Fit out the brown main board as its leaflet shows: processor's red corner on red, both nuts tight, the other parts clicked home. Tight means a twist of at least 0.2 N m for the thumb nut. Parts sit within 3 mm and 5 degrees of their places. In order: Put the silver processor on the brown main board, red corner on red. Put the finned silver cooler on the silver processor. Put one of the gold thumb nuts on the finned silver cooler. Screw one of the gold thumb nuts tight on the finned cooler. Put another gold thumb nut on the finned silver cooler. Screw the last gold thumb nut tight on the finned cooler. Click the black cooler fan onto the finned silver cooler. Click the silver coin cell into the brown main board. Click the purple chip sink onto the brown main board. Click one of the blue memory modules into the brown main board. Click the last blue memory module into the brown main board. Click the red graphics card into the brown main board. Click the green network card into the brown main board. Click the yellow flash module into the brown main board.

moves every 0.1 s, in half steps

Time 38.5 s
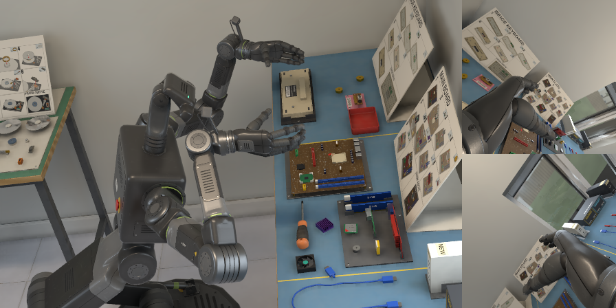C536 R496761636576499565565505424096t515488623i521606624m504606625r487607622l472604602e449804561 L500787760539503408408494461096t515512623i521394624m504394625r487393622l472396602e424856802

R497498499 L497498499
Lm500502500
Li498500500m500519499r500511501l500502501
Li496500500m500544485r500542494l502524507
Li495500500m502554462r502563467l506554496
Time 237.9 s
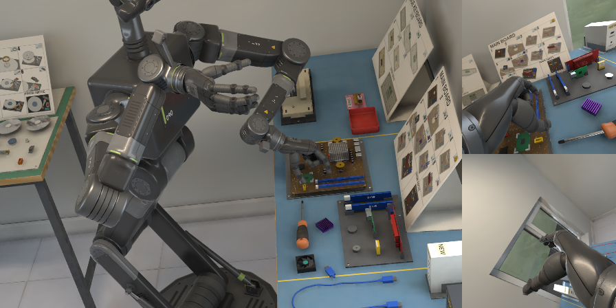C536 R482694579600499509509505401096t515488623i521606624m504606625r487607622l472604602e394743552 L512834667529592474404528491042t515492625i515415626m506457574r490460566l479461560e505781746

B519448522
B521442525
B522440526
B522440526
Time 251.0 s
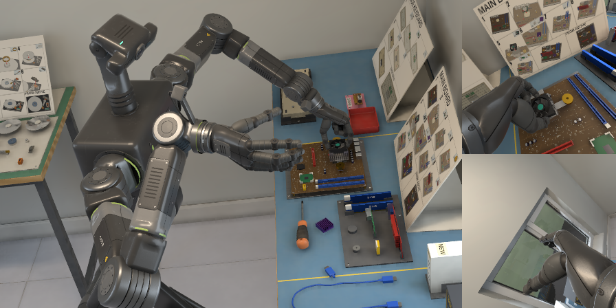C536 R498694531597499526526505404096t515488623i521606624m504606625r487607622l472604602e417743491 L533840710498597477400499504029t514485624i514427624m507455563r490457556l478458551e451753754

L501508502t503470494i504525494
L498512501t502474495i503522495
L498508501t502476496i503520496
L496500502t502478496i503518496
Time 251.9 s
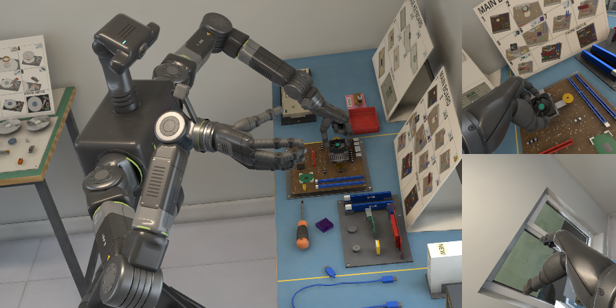C536 R499694532597500526526505403096t515488623i521606624m504606625r487607622l472604602e417743491 L533839710497597478400498504030t514485625i516425625m507455563r490457556l478458551e449753754

Li501516497
hold
Lt502484497
Lt501488498i501512498
Lt501496500i501504500
L499494498t500501500i500499500
L499496498t500501500i500499500
R498500496 Lt500501500i500498500
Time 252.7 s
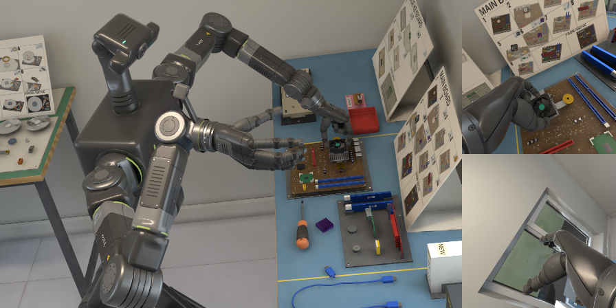C536 R499694532597499526526505403096t515488623i521606624m504606625r487607622l472604602e417743491 L533838710497597478400498504033t514487625i515424626m507455563r490457556l478458551e449753754

Lt500502500i500498500
L500498500t500505500i500494500m500500502r500501501l500501501
L500490500t500503500m500501506r500501502l501503503
L497478499t501501500r500502506l500501504
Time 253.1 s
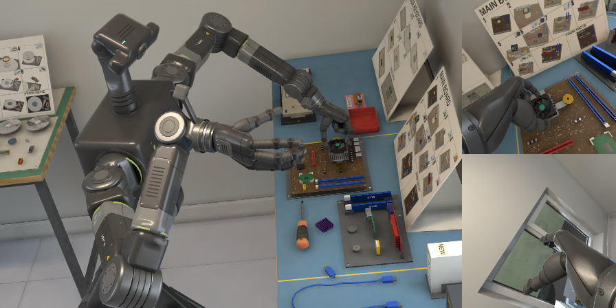C536 R499695532597499526526505403096t515488623i521606624m504606625r487607622l472604602e417743491 L533837710497597478400498504039t514491625i515418626m507456565r490458557l478460552e449752754

L497466499m500500506r500501504l500501503
L499460498m500500506r500503504l500500505
L499466498t500499500r500502504
L499478498501500502500l501500504
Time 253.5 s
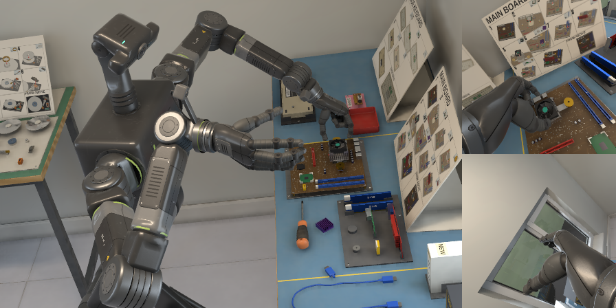C536 R499694532597499526526505403096t515488623i521606624m504606625r487607622l472604602e417743491 L533831710497597478400498504039t515490625i515417626m507456573r490461563l478461557e446751755

L500488500
L502494499m500500501r500499501
Lr500499501
hold
hold
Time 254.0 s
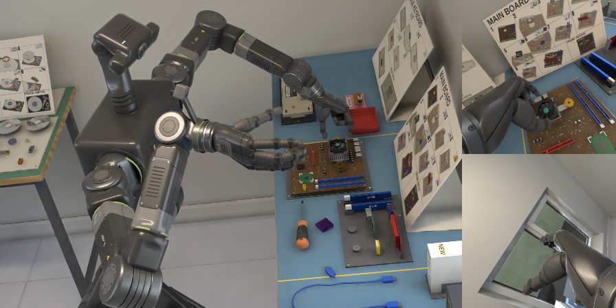C536 R499694532597499526526505403096t515488623i521606624m504606625r487607622l472604602e417743491 L533829710496598478400497504038t515490625i515417626m506456574r490460565l479461560e446751755

Li500499500
Lt500505500i500493500
Lt500513500i500485500
Lt500519499i500481499
Lt500517498i500485498
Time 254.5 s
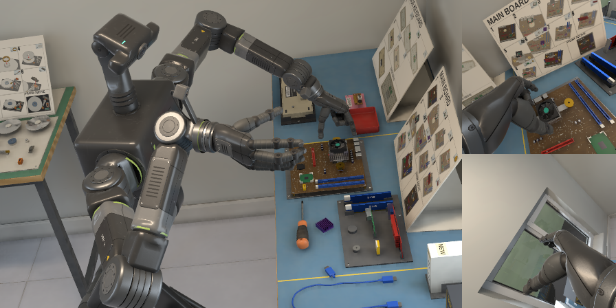C536 R499694532597499526526505403096t515488623i521606624m504606625r487607622l472604602e417743491 L533829710496598478400497504063t515506625i515399625m506456574r490460565l479461560e446751755

hold
Li501498499
hold
hold
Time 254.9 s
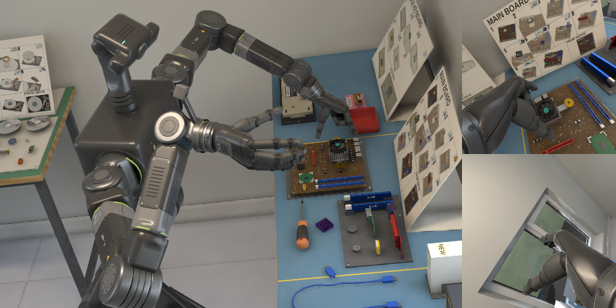C536 R499694532597499526526505403096t515488623i521606624m504606625r487607622l472604602e417743491 L533829710496597478400497504070t515512623i515398625m506456574r490460565l479461560e446751755

hold
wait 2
L498498492503498496500t500492501i499503500
L498496483505496493500t500487501i499508500
L496496472507496487500t500486500i499509500
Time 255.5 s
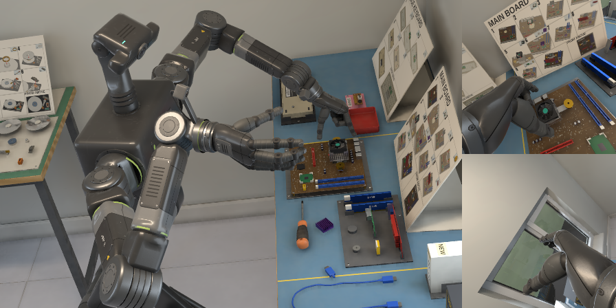C536 R499694532597499526526505403096t515488623i521606624m504606625r487607622l472604602e417743491 L533829709499598480400500502059t515504624i515404626m506456574r490460565l479461560e446751755

L497496465508494482500t500489494i500506498
L496496454512492475500t500489488i500508490
L494494442512492471500t501489484i501511483
L496492425510492467500t501491488i501510485
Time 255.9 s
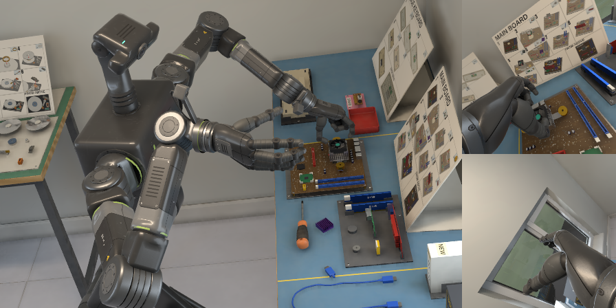C536 R499694532597499526526505403096t515488623i521606624m504606625r487607622l472604602e417743491 L532829702513598486401513498039t515489616i515416620m506456574r490460565l479461560e448752755

L497490411509492466500t501489493i501510491
L499490401504492470500t500498500i500499501
L498492394501492477500t500496499i501504499m500500498r500500499l500500499e578542455
L499494394501492486500i501505499m499500500r500500501l500501500
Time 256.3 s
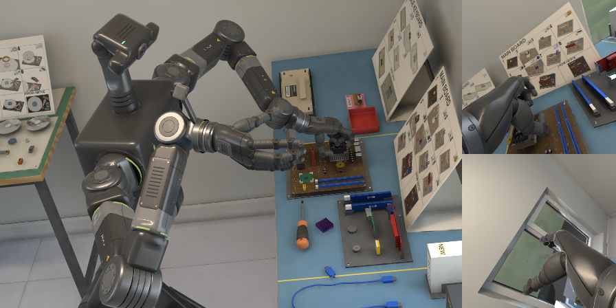C536 R499695531597499526526505403096t515488623i521606624m504606625r487607622l472604602e417743491 L532827681536593492407535493026t516480608i516424609m506456574r490460565l479461559e460759749

L500494395501494493500i500501498l500500501
L499496396499494498500t501498500i500503500m500500501
L499498396498494501500
L499500398498494501500t501500500i500501500l500500499e571538416
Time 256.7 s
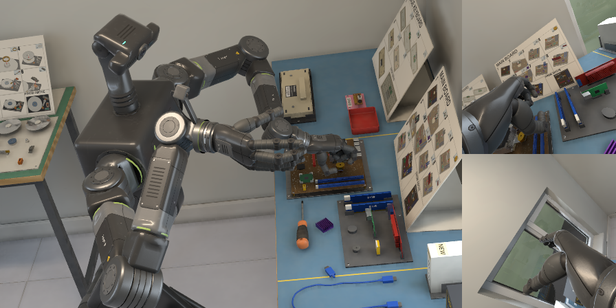C536 R499695531597499526526505403096t515488623i521606624m504606625r487607622l472604602e417743491 L532826659539592493408538489020t517477607i517429608m506456574r490460566l479461560e476769735

L499502398498494501500t500499499i501504499m500500499r500500499e567534409
L499502398498496505500t500499500i500501500m500500501e558530405
L500506395497496511500i500502500m500500499e552530402
L502510399498494517500i500499500m500500501e544524401
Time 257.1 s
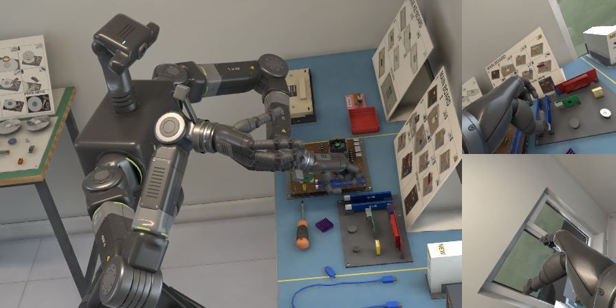C536 R499695531597499526526505403096t515488623i521606624m504606625r487607622l472604602e417743491 L532827638536593493407534485018t517476606i517431608m506456574r491460566l479461559e489775715

L503516401500494525500i500499500r500500501e540518397
L505516409501494531500e531512401
L504522418503494535500e523510408
L503526435505494531500m500500499e515508419
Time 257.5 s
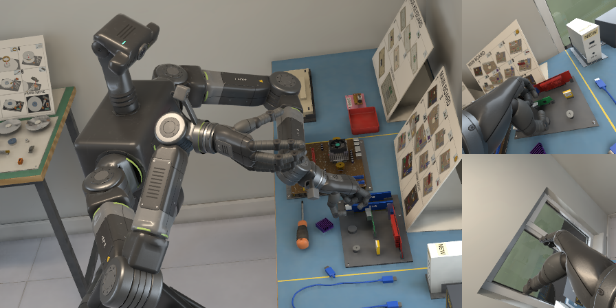C536 R499695531597499526526505403096t515488623i521606624m504606625r487607622l472604602e417743491 L532831621519598495403517481018t517476607i517430608m506456575r491460566l479461559e495778695

L502532449505496527500e509510429
L501538463503496519500e501514447
L498544476502498512500e497518461
L499536489
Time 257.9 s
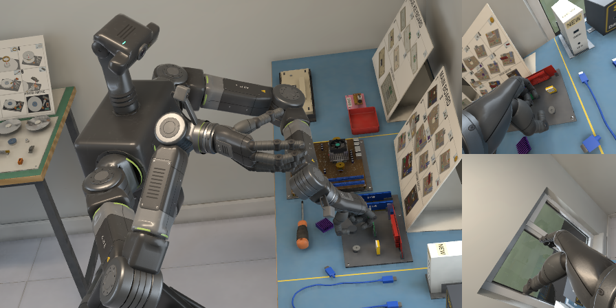C536 R499695531597499526526505403096t515488623i521606624m504606625r487607622l472604602e417743491 L532840610500600499402500478018t517476607i517430608m506456574r491460566l479461559e496781683

L499524498500500500500
L499510503
L499504503
hold
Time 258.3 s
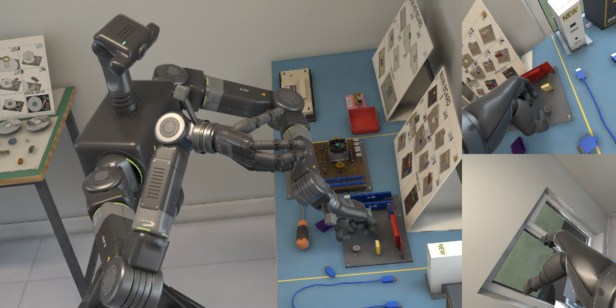C536 R499695531597499526526505404096t515488623i521606624m504606625r487607622l472604602e417743491 L532844609500600500402500478018t517476607i517430608m506456574r491460566l479461559e496783682

hold
hold
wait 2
L498498505
L498498508
